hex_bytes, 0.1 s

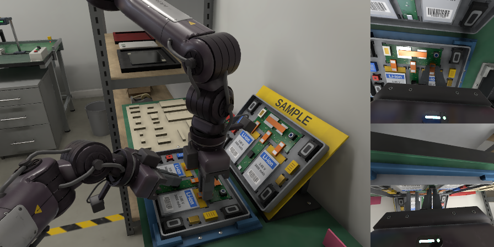R -27 376 434, 67 59 45, -55 -1 83, 2. L 42 381 404, 0 100 0, 28 0 -96, 13. Base. Camera 399, 0 47 88, 100 0 0

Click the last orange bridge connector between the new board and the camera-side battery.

800800800800800800F177F380382B800800800FFF800800800
